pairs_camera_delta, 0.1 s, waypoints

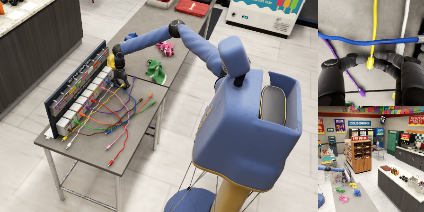R -293 -148 2301, -4 66 75, -87 -40 30, 13, tips 0 -19 159, 15 17 160, -15 17 161. Base. Camera 1547, 8 -70 -71

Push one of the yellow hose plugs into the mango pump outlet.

position x=+0 y=+1 z=+1 rotation rx=+0.1 ry=+0.0 rz=-0.1 grip=+1 thumb thumb_x=+0 thumb_y=-2 thumb_z=+0 index index_x=+0 index_y=-6 index_z=+0 middle middle_x=+0 middle_y=+1 middle_z=-1 | base forward=+0 left=+0 turn_left=+0.0
